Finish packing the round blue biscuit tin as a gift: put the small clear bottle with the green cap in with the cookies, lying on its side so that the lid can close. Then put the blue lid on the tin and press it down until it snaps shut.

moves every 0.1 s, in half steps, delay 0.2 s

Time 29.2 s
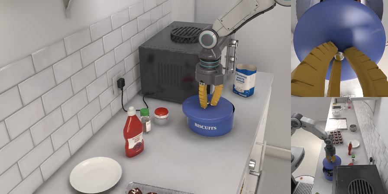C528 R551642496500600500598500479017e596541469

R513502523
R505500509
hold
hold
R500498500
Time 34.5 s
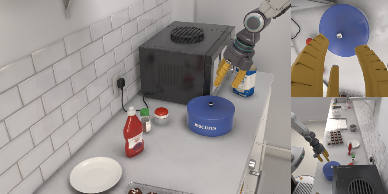C528 R563624498470593522590535476057e621522455

R502502503500500500500
hold
hold
hold
hold
hold
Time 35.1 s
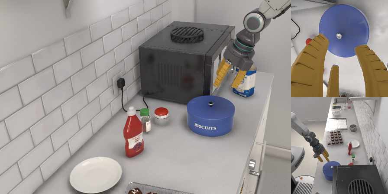C528 R563624498470593523590535476057e621522455

hold
hold
hold
hold
hold
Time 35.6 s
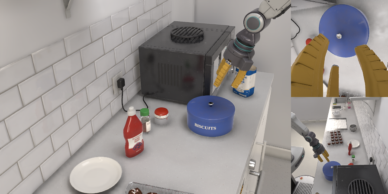C528 R563624498470593523590535476057e621522455

done
